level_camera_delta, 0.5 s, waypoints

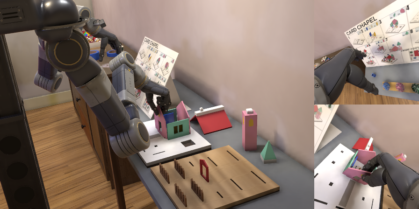R -42 535 1213, 2 100 0, 94 -2 35, 0, tips 15 39 124, 24 53 125, 6 54 125, -10 42 57, -22 41 52. L -247 411 1598, 0 100 0, -70 0 -72, 96, tips 15 12 123, 21 -106 124, 4 -106 125, -13 -107 122, -28 -104 102. Base. Camera 635, -4 39 92, 100 9 0

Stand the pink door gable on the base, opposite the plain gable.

R500508500501500500500t501510497i498495498m500496499r500501499l500500499 L500500500 B500500500
